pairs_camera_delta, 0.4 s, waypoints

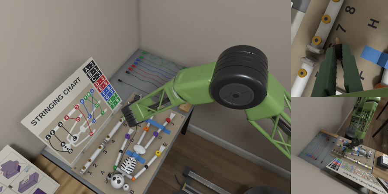R -60 94 1105, -5 9 99, 99 -9 6, 12. Base. Camera 979, 0 -60 -80

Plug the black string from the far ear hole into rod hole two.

position x=-33 y=+32 z=-79 rotation rx=-22.8 ry=+7.5 rz=+10.0 grip=-12
